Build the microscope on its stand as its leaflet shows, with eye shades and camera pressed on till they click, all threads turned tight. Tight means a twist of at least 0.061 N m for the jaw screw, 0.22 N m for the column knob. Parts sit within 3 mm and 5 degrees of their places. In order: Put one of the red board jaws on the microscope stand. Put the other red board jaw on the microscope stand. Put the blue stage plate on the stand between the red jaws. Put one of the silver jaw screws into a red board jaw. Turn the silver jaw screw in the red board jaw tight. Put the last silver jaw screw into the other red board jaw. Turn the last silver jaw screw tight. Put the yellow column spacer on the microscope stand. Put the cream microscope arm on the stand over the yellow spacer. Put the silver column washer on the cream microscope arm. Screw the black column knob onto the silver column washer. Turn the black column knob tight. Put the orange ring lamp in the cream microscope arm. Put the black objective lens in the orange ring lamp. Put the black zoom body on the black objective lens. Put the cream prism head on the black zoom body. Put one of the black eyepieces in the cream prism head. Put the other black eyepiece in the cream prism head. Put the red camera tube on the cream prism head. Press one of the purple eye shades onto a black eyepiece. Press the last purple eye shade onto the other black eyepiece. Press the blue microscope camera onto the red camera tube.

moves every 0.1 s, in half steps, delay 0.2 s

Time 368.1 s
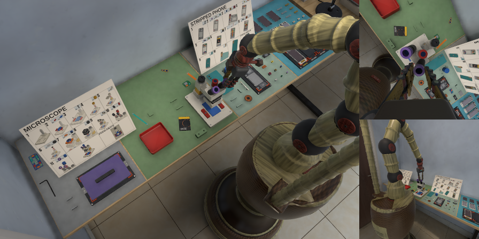C562 R560757434488598516489483598031e613615363

R503500497504500504500
R506500497506502506500
R506498497507502504500
R503498497507500504500
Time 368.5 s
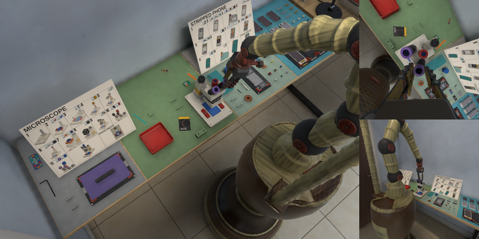C562 R561758434486597518490480598031e614615362

R501498499507500504500
R503500497508500506500
R504500499510500507500
R506500497510500507500
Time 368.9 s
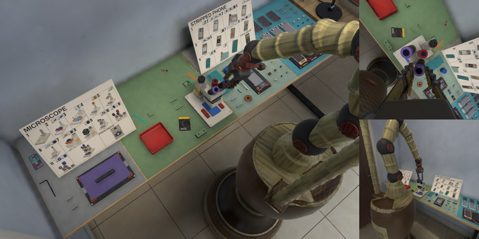C562 R561758434483596523491476597031e615615360

R506500497510500507500
R503500497510500507500
R503500500510500507500
R503500500510500507500
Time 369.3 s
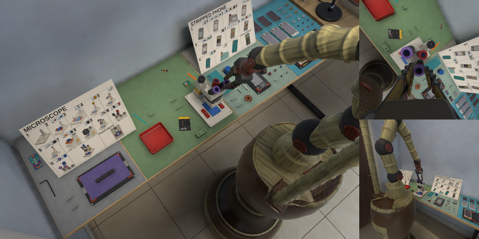C562 R561758433477593530492467594031e618616356

hold
hold
hold
hold
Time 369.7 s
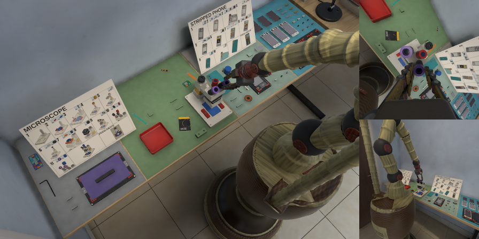C562 R561759433474590534493463593031e619616355

hold
hold
hold
R501502501
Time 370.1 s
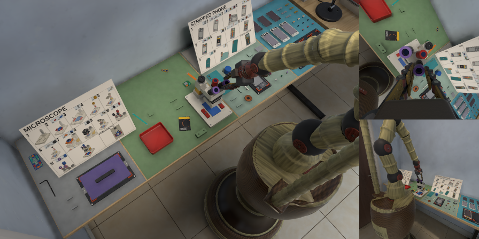C562 R561759434475590534493463593031e619616355

R500506503
R498508504
R497514506
R497516506
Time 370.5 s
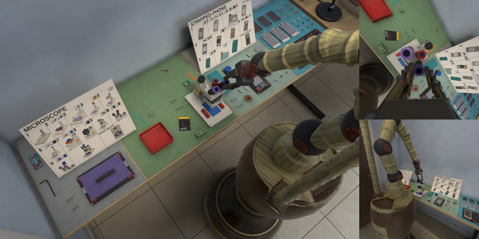C562 R561759434474590534493463593031e618616356

R497518506
R497518506
R497518506
R496518507
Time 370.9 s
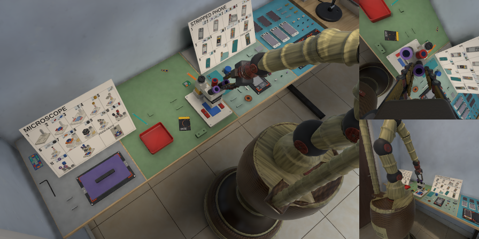C562 R561760434474590535494463593031e617616357

R496518507
hold
hold
R500510503
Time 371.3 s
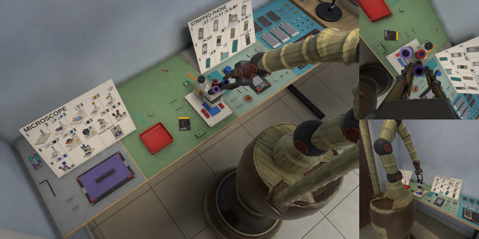C562 R561760434474590534493463593031e617617358

R501502499
R503496497
R504492496
R506488494
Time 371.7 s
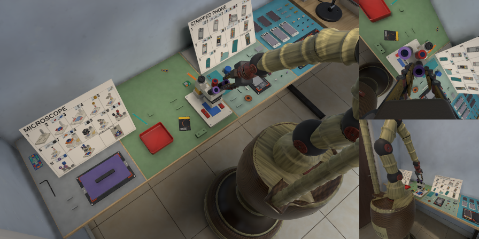C562 R560760434475590534493463593030e617617357

R506486494
R506488494
R506490497
hold
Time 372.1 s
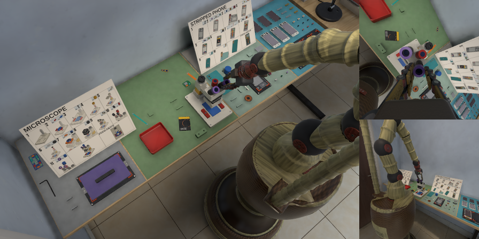C562 R561759434475590534493463593030e619616355

hold
hold
R501504501
R500510503501500501500
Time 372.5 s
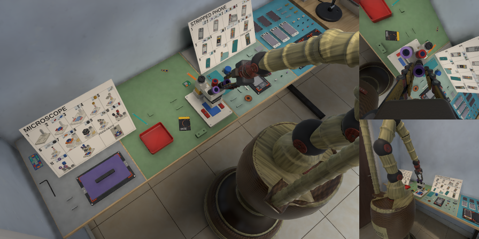C562 R561758434475591534493463593030e619616355

R500510503
R501504501
R501500501
hold
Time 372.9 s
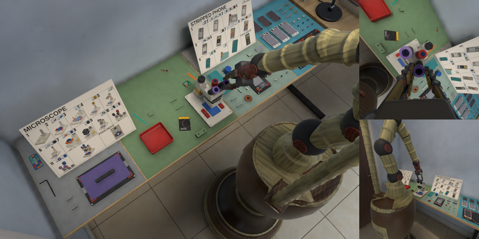C562 R561760434474590535493463593030e618617357

hold
R503498500
hold
hold
R503498500500500500511
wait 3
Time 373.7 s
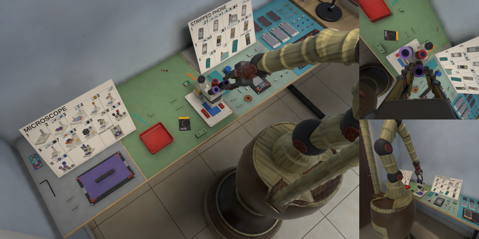C562 R561761434474590535494463593030e617617357

hold
hold
hold
hold
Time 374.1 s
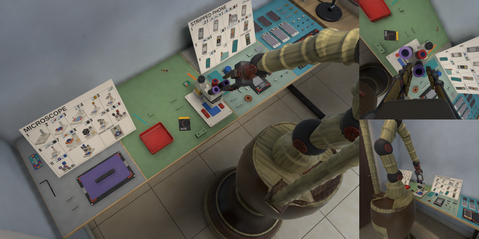C562 R561761434474590535494463593042e617617357

R507474496500502500509
R511448495497508503500
R513426505493522507500
R512426519484540512500
R510442537478558515500
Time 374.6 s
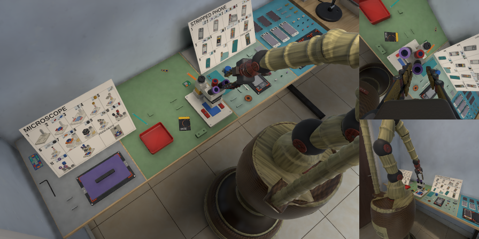C562 R562752434475590534501465594042e622615350

R510466546476568518500
R512484550476572518500
R513490546476574518500
R515496544476574518500
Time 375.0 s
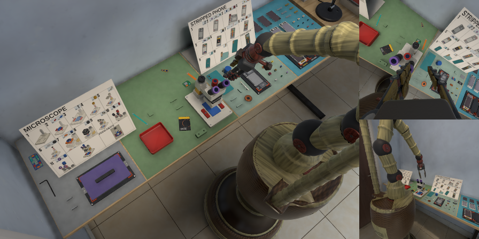C562 R564744442478593530545483587051e621614352

R515500544477574516500
R513504543478574515500
R513506543480576514500
R513508543481576512500
